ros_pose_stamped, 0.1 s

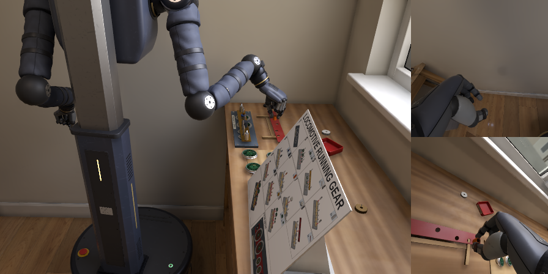R 200 -560 854, -1 -1 -100, -18 -98 1, 1, tips 15 36 124, 16 59 125, 6 45 63, -10 43 56, -22 42 50. L 204 317 706, 0 0 -100, -70 -72 0, 10, tips 15 -29 124, 15 -64 126, 6 -44 74, -10 -40 66, -22 -39 59. Base. Camera -1017 -492 1418, 86 14 -49, 17 -99 1
right_pose: {position: {x: 0.1997, y: -0.5599, z: 0.8539}, orientation: {x: 0.996, y: -0.092, z: -0.002, w: 0.007}}
right_gripper: {position: 0.0007}
right_thumb: {thumb_x: 0.0150, thumb_y: 0.0361, thumb_z: 0.1242}
right_index: {index_x: 0.0164, index_y: 0.0590, index_z: 0.1253}
right_middle: {middle_x: 0.0065, middle_y: 0.0446, middle_z: 0.0627}
right_ring: {ring_x: -0.0100, ring_y: 0.0433, ring_z: 0.0557}
right_little: {little_x: -0.0220, little_y: 0.0421, little_z: 0.0505}
left_pose: {position: {x: 0.2040, y: 0.3171, z: 0.7062}, orientation: {x: 0.926, y: -0.376, z: 0.000, w: 0.002}}
left_gripper: {position: 0.0100}
left_thumb: {thumb_x: 0.0148, thumb_y: -0.0290, thumb_z: 0.1241}
left_index: {index_x: 0.0150, index_y: -0.0642, index_z: 0.1256}
left_middle: {middle_x: 0.0060, middle_y: -0.0437, middle_z: 0.0745}
left_ring: {ring_x: -0.0100, ring_y: -0.0403, ring_z: 0.0660}
left_little: {little_x: -0.0216, little_y: -0.0388, little_z: 0.0595}
base: {forward: 0.0000, left: 0.0000, turn_left: 0.000}

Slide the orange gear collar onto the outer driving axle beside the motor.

right_pose: {position: {x: 0.2380, y: -0.5205, z: 0.8539}, orientation: {x: 1.000, y: -0.020, z: -0.002, w: 0.007}}
right_gripper: {position: 0.0000}
right_thumb: {thumb_x: 0.0170, thumb_y: 0.0485, thumb_z: 0.1205}
right_index: {index_x: 0.0177, index_y: 0.0479, index_z: 0.1212}
right_middle: {middle_x: 0.0065, middle_y: 0.0446, middle_z: 0.0626}
right_ring: {ring_x: -0.0101, ring_y: 0.0435, ring_z: 0.0556}
right_little: {little_x: -0.0214, little_y: 0.0417, little_z: 0.0508}
left_pose: {position: {x: 0.2036, y: 0.3170, z: 0.7066}, orientation: {x: 0.926, y: -0.377, z: 0.000, w: 0.002}}
left_thumb: {thumb_x: 0.0148, thumb_y: -0.0285, thumb_z: 0.1242}
left_index: {index_x: 0.0152, index_y: -0.0639, index_z: 0.1247}
left_middle: {middle_x: 0.0059, middle_y: -0.0437, middle_z: 0.0737}
left_ring: {ring_x: -0.0100, ring_y: -0.0403, ring_z: 0.0661}
left_little: {little_x: -0.0213, little_y: -0.0391, little_z: 0.0590}
